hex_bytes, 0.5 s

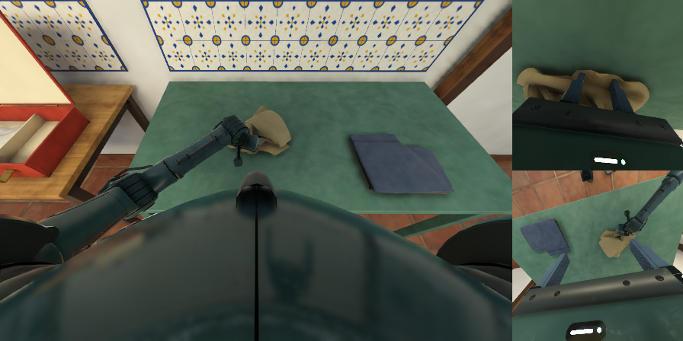R 112 36 303, 0 100 0, -100 0 0, 110. L -36 550 454, 12 90 41, -95 -1 31, 45. Base. Head 0 58. Camera 1367, 0 85 53, 100 0 0

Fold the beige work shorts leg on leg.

8008008008008008000007FB8047F97FC7FD7EBAC6800800800800800
